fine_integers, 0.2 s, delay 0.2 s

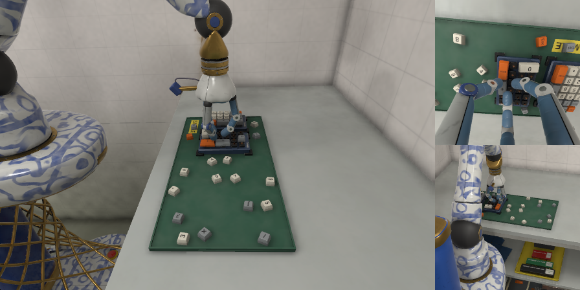R 529 51 60, 0 -1 -100, 44 90 -1, 18, tips 0 -18 146, 14 8 146, -14 8 146. Base. Camera 554 -497 372, -4 84 -54, 100 3 -3
52856,5127,5975,-7006,-30601,141,1806,0,-1792,14636,1445,835,14597,-1427,824,14615,0,0,0

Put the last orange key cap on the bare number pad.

46545,9949,5815,-1586,-31328,122,2109,0,-1894,14620,1630,901,14681,-1590,943,14632,4,1,0
